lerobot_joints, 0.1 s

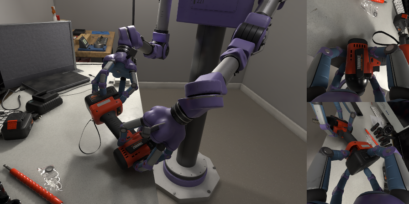R joints -3 1 115 31 -75 107, 636 -225 138, 74 15 -65, 11 -99 -10, 68, tips 0 -45 178, 52 0 178, 0 42 176, -39 0 178. L joints 49 -13 32 53 -84 143, 746 -61 51, 11 -61 -79, 43 -69 59, 73, tips 0 51 178, 47 -9 177, 20 -41 172, -48 -5 176. Camera 1173 144 466, -83 -31 -46, -39 92 7
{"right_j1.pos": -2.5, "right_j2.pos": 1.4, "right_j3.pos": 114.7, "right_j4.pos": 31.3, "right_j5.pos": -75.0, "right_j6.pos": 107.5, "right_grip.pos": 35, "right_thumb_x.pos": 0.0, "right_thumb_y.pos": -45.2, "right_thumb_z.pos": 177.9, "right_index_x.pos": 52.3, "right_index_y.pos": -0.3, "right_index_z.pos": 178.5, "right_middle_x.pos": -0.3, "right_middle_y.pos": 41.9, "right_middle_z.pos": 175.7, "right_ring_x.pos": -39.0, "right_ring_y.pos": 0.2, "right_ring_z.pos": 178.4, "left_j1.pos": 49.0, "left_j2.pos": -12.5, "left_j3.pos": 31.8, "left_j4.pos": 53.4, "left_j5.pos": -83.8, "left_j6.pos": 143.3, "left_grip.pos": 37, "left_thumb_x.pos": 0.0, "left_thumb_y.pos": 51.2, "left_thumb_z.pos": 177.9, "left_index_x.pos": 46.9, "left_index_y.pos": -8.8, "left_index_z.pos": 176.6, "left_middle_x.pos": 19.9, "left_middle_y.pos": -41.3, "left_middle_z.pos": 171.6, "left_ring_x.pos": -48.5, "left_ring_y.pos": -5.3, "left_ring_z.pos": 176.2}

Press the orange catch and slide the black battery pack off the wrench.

{"right_j1.pos": -0.8, "right_j2.pos": 4.8, "right_j3.pos": 112.9, "right_j4.pos": 36.8, "right_j5.pos": -75.5, "right_j6.pos": 108.2, "right_grip.pos": 27, "right_thumb_x.pos": 0.0, "right_thumb_y.pos": -13.2, "right_thumb_z.pos": 162.5, "right_index_x.pos": 8.3, "right_index_y.pos": -2.3, "right_index_z.pos": 156.5, "right_middle_x.pos": 0.7, "right_middle_y.pos": 5.9, "right_middle_z.pos": 159.7, "right_ring_x.pos": 2.0, "right_ring_y.pos": -5.8, "right_ring_z.pos": 151.4, "left_j1.pos": 49.3, "left_j2.pos": -11.7, "left_j3.pos": 30.9, "left_j4.pos": 56.7, "left_j5.pos": -82.9, "left_j6.pos": 143.0, "left_grip.pos": 29, "left_thumb_x.pos": 0.0, "left_thumb_y.pos": 23.1, "left_thumb_z.pos": 166.0, "left_index_x.pos": 9.3, "left_index_y.pos": 0.0, "left_index_z.pos": 158.6, "left_middle_x.pos": 0.3, "left_middle_y.pos": -11.9, "left_middle_z.pos": 161.3, "left_ring_x.pos": -11.7, "left_ring_y.pos": -0.1, "left_ring_z.pos": 160.2}
